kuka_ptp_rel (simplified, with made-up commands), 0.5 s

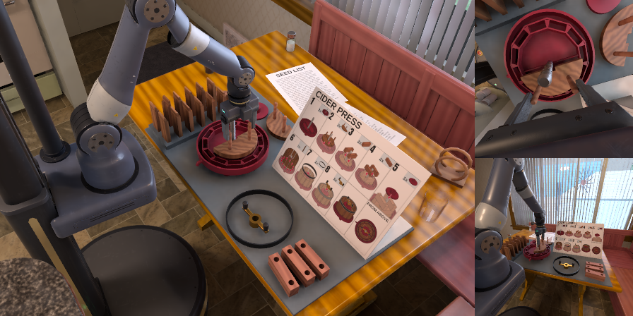R joints 4 36 98 0 45 -99, 470 -25 897, 0 0 -100, 100 9 0, 87. Torso joints 513. Base. Camera -15 -916 1862, 32 60 -73, 88 -48 0

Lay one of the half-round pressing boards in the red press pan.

PTP_REL {A1 -0.20, A2 1.49, A3 0.40, A4 0.02, A5 -1.89, A6 0.18}
GRIP(78.0)
